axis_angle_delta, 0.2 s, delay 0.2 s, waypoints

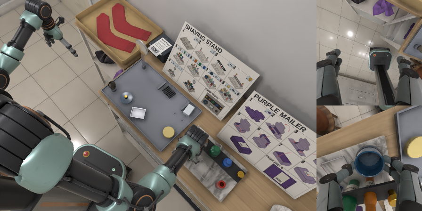R 352 -520 57, 1 0 -100, 55 83 1, 59, tips 0 -39 145, 12 38 147, -12 37 147. L 491 230 189, 0 0 -100, 0 -100 0, 126, tips 0 75 145, 12 -74 147, -12 -74 147. Base. Camera 100 -508 1032, 36 20 -91, 47 -88 0

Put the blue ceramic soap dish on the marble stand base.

right position: 0.0 0.0 -1.0; rotation: -0.13 0.64 -0.76 0.8; gripper: 4.4; thumb: 0.0 2.9 -0.8; index: 0.0 -2.4 -0.5; middle: 0.0 -2.3 -0.5
left position: 0.0 0.0 0.0; rotation: -0.68 -0.73 0.00 0.1
base: 0.0 0.0 -0.1
